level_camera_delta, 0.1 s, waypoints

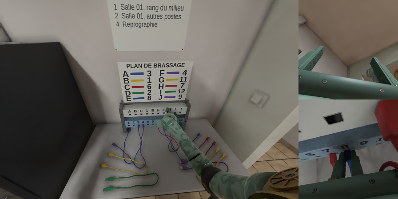R 99 554 536, -5 78 63, 100 0 7, 13. L -390 166 -77, 13 -99 6, 78 7 -63, 110. Base. Head -25 32. Camera 1468, 0 53 85, 100 0 0

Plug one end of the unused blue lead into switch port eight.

R499499511502500500487 L499500503499501500500 B500501500
